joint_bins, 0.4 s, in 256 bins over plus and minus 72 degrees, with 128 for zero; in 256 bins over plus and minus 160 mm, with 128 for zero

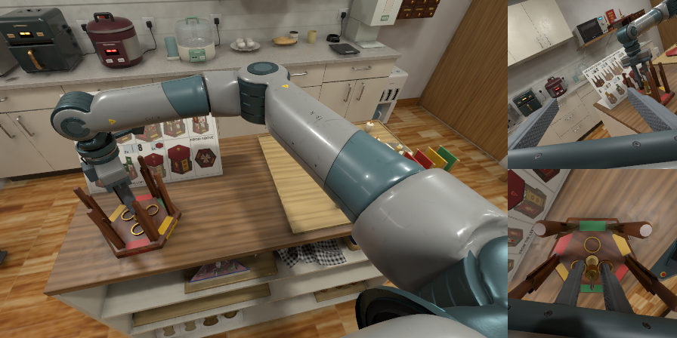R joints 90 6 -92 86 -90 88 160, 594 74 92, 0 0 -100, -99 -17 0, 32. L joints -3 41 54 119 -69 78 -52, 465 475 292, 75 -66 -7, -64 -70 -31, 128. Torso joints 720. Base. Head -28 45. Camera 127 -35 578, 63 -33 -70, -46 -89 0

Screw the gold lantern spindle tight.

128 128 128 128 128 128 100 64 128 128 128 128 128 128 128 255 128 128 128 128 128 128
